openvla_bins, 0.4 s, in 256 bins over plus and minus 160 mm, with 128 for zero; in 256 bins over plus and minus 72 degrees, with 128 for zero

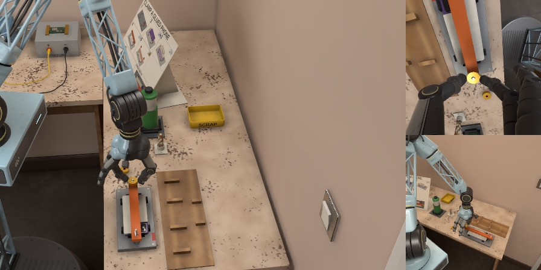R -218 132 1689, -4 77 64, -99 -10 7, 28, tips 0 -27 176, 30 94 176, 0 24 177, -30 94 176. Camera 2114, 4 -77 -64

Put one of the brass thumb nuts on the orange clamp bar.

128 128 128 130 74 83 56 128 125 128 128 129 128 128 131 128 128 129 128
